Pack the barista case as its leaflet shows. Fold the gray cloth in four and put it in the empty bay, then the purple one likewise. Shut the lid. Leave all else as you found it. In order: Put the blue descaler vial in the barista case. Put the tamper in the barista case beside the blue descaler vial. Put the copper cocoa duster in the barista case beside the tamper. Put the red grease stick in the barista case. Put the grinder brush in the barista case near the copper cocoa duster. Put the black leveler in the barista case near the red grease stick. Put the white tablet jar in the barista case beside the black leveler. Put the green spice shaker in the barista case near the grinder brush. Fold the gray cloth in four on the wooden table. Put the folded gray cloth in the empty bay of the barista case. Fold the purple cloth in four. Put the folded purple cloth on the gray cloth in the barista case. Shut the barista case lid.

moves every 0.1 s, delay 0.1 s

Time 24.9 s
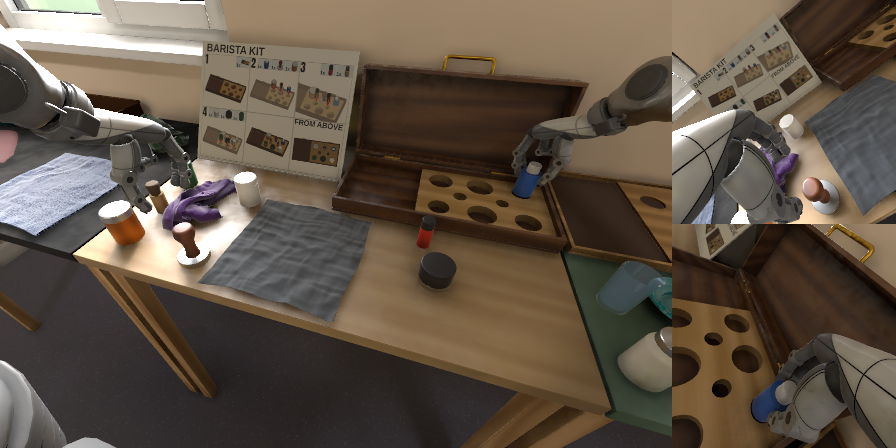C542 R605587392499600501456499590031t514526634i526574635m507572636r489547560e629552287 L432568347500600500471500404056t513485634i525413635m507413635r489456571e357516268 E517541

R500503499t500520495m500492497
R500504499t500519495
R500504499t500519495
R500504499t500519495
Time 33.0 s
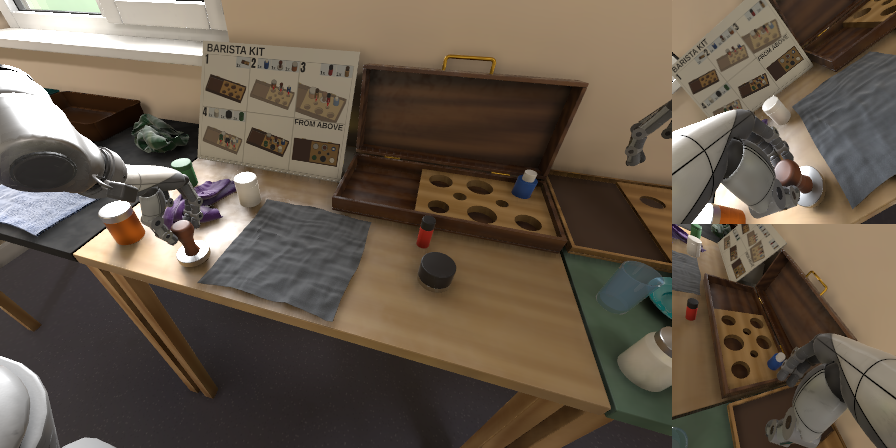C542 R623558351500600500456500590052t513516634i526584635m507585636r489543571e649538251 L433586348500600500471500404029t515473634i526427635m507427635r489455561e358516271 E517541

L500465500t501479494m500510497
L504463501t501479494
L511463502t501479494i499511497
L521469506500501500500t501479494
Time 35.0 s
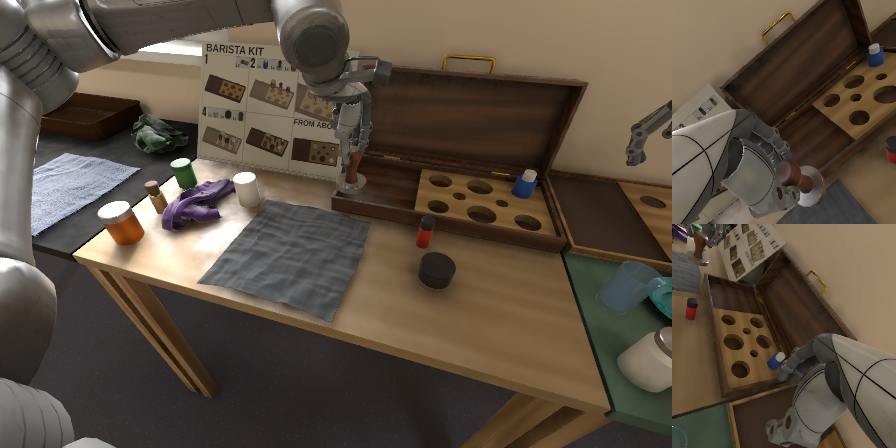C542 R622558350501600500456500590052t513516634i526584635m507585636r489543571e649537250 L509564373499600499461499408029t515473634i526428635m507428635r489454560e412518340 E517541

L549498516501502499500t501479494
L548498516501502499500t501479494
L548498516501502499500t501479494
L548498516501502499500t501479494
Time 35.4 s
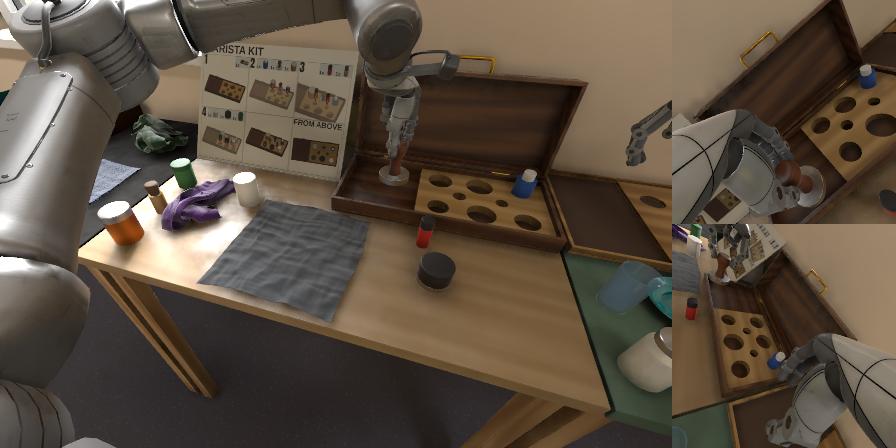C542 R622558350500600500456500590052t513516634i526584635m507585636r489543571e649537250 L530564380499600499459499409029t515473634i526428635m507428635r489454560e433519346 E517541

L548499517501502499500t501479494
L547499517501502499500t501479494
L547498516501502499500t501479494
L547497516501502499500t501479494
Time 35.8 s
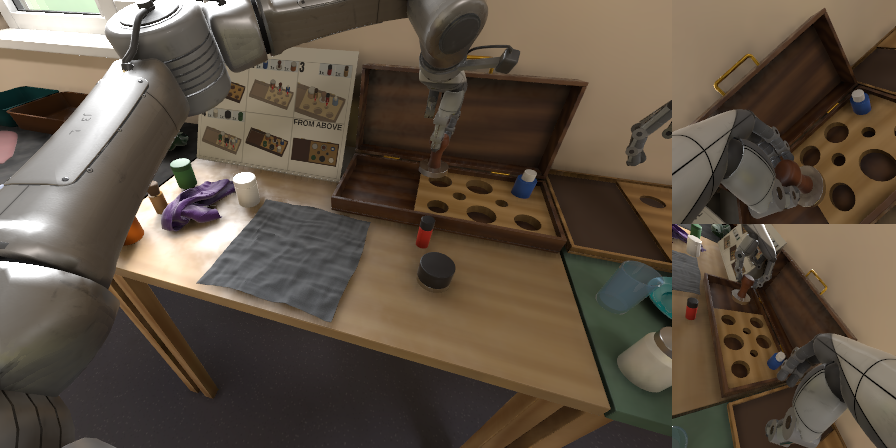C542 R622558350500600500456500590052t513516634i526584635m507585636r489543571e649537250 L551564387499600498456498410029t515473634i526428635m507428635r489454560e455521347 E517541

L548498517501502499500t501479494
L545498516t501479494
L540499514502501499500t501479494
L530503511502501499500t501479494
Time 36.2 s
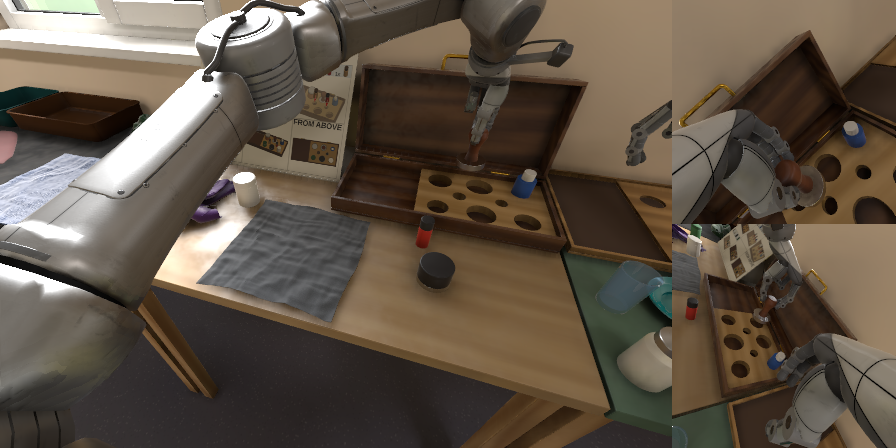C542 R622558350500600500456500590052t513516634i526584635m507585636r489543571e649537250 L572564393499600498454497411029t515473634i526428635m507428635r489454560e479523343 E517541

L518509508502501499500t501479494
L508515506t501479494
L502521503t501479494
L499522501t501479494
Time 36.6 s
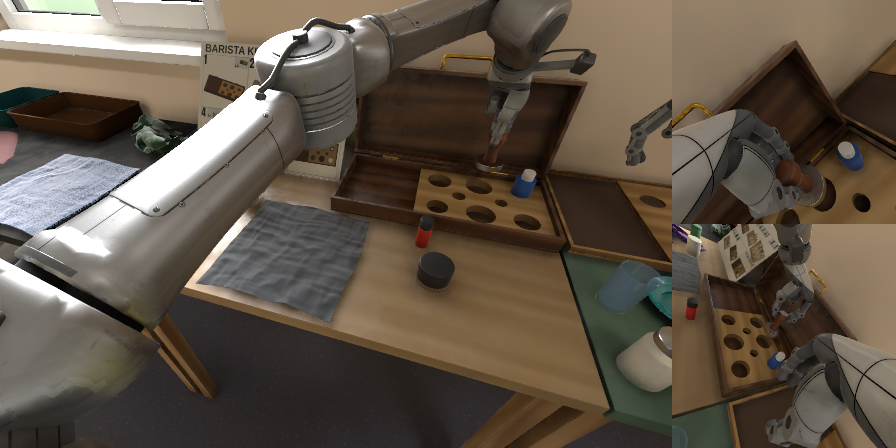C542 R622558350500600500456500590052t513516634i526584635m507585636r489543571e648537251 L582569397499600499453499412029t515473634i526428635m507428635r489454560e491527338 E517541

L498519500t501479494
L498515499t501479494
L498513499t501479494
L498509499t501479494
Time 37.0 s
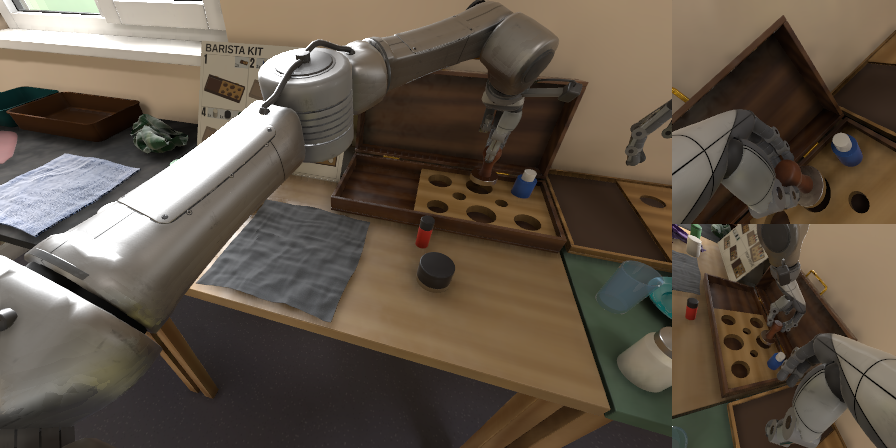C542 R622558350500600500456500590052t513516634i526584635m507585636r489543571e649537250 L583578397499600500453499412029t515473634i526428635m507428635r489454560e491532339 E517541

L498506499t501479494
L498503499t501479494
Lt501479494
Lt501479494
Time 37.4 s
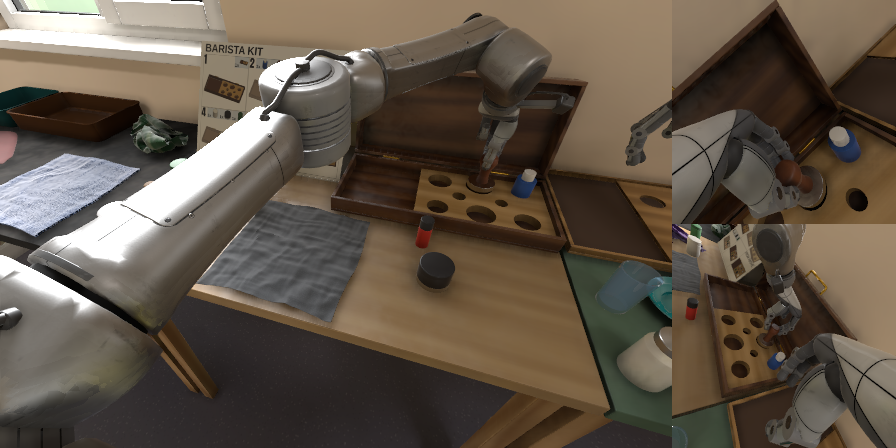C542 R622558350500600500456500590052t513516634i526584635m507585636r489543571e649537250 L583582398499600500453499412029t515473634i526428635m507428635r489454560e490534340 E517541

L498498498t501479494
Lt501479494
Lt501479494
Lt501479494
L497498498t501479494
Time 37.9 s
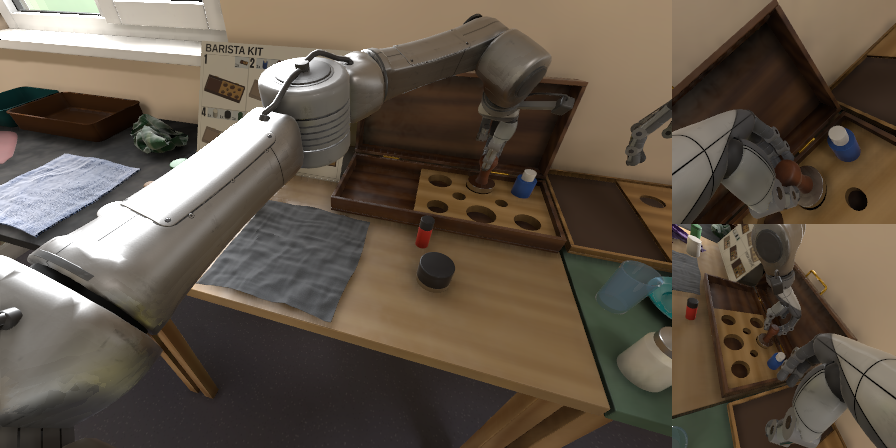C542 R622558350500600500456500590052t513516634i526584635m507585636r489543571e649537250 L583582397499600500453499412029t515473634i526428635m507428635r489454560e490534340 E517541

Lt501479494
L496497498t501479494
L497498498t501479494
Lt501479494
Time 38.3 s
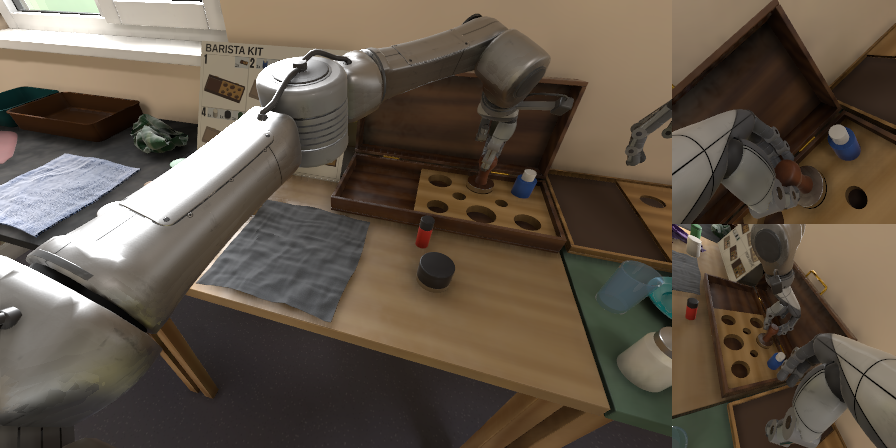C542 R622558350500600500456500590052t513516634i526584635m507585636r489543571e649537250 L582582397499600500453499412029t515473634i526428635m507428635r489454560e489534340 E517541

L499500499t501479494
L499500499t501479494
L498501498t501479494
L498501498t501479494
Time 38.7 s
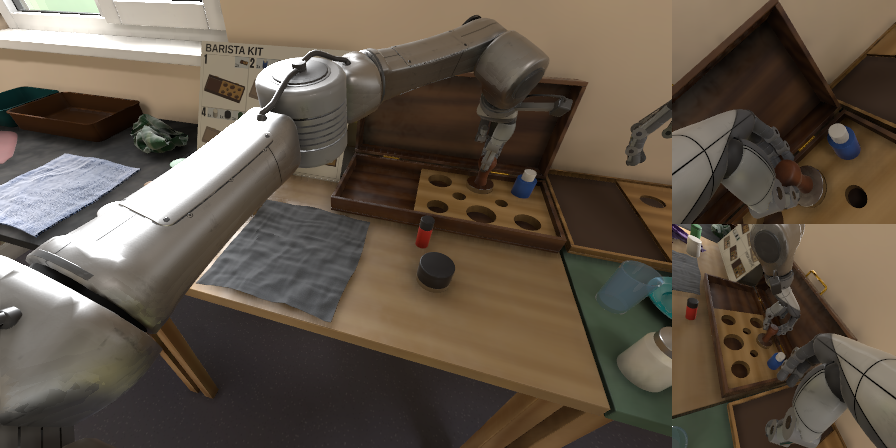C542 R622558350500600500456500590052t513516634i526584635m507585636r489543571e649537250 L582583397499600500453499412029t515473634i526428635m507428635r489454560e489534340 E517541

Lt501479494
Lt501479494
Lt501479494
Lt501479494
Lt501479494
Lt501479494
Lt501479494
L497498498t501479494
Lt501479494
